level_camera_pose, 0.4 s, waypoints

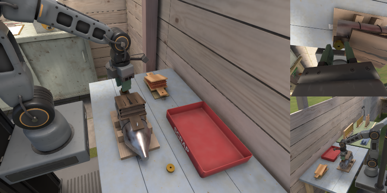R -93 388 536, 1 100 0, 61 0 -80, 34. Camera 564, -1 64 77, 100 1 0
R477597384501600500561500420034

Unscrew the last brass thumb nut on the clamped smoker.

R477600384501600500560500420034
